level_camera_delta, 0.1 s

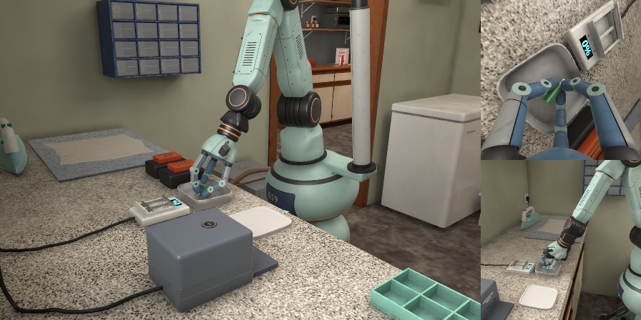R -101 373 925, -44 85 -30, -84 -27 46, 10, tips 0 -15 146, 8 4 143, -13 7 146. Camera 399, 0 30 95, 100 0 0

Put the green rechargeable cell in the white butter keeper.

R500500500500500500507t500496500i504503500m496502500
